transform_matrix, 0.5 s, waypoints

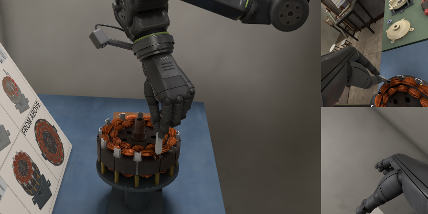R 587 -84 389, 58 81 12, 81 -59 5, 81, tips 13 -10 103, 18 89 104, 3 90 105, -11 90 102, -24 88 86. L 386 272 206, 1 -2 -100, 60 -80 2, 0, tips 12 -34 104, 14 -45 105, 6 -38 55, -8 -35 50, -18 -34 45. Base. Camera 363 899 572, 3 -89 -46, -100 -7 6
right matrix: -0.111 0.809 0.577 0.587 -0.067 -0.585 0.808 -0.084 0.992 0.051 0.119 0.389; gripper: 0.081; thumb: 0.013 -0.010 0.103; index: 0.018 0.089 0.104; middle: 0.003 0.090 0.105; ring: -0.011 0.090 0.102; little: -0.024 0.088 0.086
left matrix: 0.798 0.602 0.014 0.386 0.603 -0.798 -0.017 0.272 0.001 0.022 -1.000 0.206; gripper: 0.000; thumb: 0.012 -0.034 0.104; index: 0.014 -0.045 0.105; middle: 0.006 -0.038 0.055; ring: -0.008 -0.035 0.050; little: -0.018 -0.034 0.045
base: 0.000 0.000 0.000

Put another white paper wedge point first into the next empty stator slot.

right matrix: -0.110 0.809 0.577 0.587 -0.067 -0.585 0.808 -0.084 0.992 0.051 0.119 0.389
left matrix: 0.797 0.604 0.008 0.386 0.604 -0.797 -0.012 0.272 -0.001 0.015 -1.000 0.194; thumb: 0.013 -0.039 0.102; index: 0.015 -0.039 0.103
